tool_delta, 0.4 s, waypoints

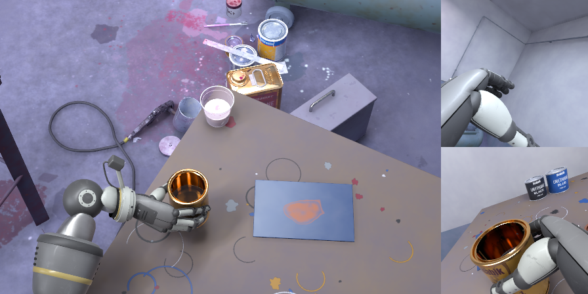R -69 1222 665, 63 47 62, 70 0 -71, 69, tips 12 -1 105, 17 82 106, 3 79 105, -11 79 103, -23 80 90. L -277 667 752, 96 16 -23, -27 35 -90, 81, tips 13 10 103, 18 -89 104, 3 -89 105, -11 -90 102, -24 -88 86. Camera 1323, -1 84 54, 100 1 0

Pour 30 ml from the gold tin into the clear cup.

R530483537511485486485t503544495i499483502m500486499r500494500l500500500
